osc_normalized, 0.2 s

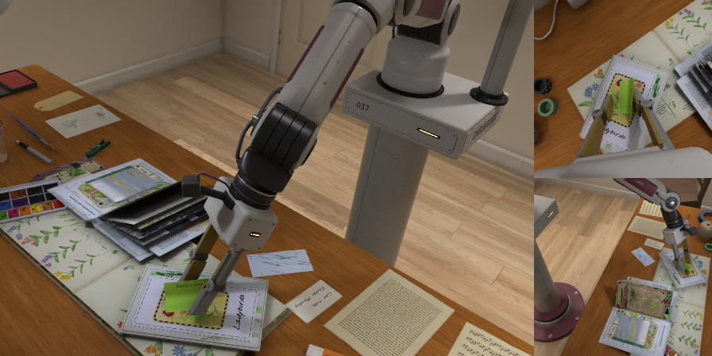R 813 67 50, 42 -18 -89, -39 -92 0, 42. Camera 1195 472 650, -66 -50 -57, -64 76 8

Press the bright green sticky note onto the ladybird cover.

[-0.011, -0.026, -0.015, -0.042, -0.004, -0.005, 0.26]
